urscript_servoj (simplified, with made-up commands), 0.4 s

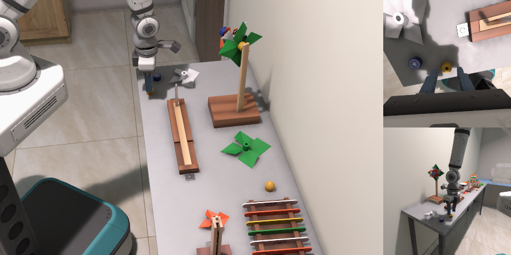R joints 39 42 129 1 9 20, 363 -248 42, 0 0 -100, -87 -48 0, 41. Torso joints 540. Base. Camera -632 -935 1037, 63 34 -70, 48 -88 0
servoj([0.6890, 0.7244, 2.2541, 0.0199, 0.1599, 0.3566])
rq_move(159)
set_torso([0.540])
set_base([0.000, 0.000, 0.0000])

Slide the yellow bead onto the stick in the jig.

servoj([0.6900, 0.7866, 2.2368, 0.0276, 0.1132, 0.3471])
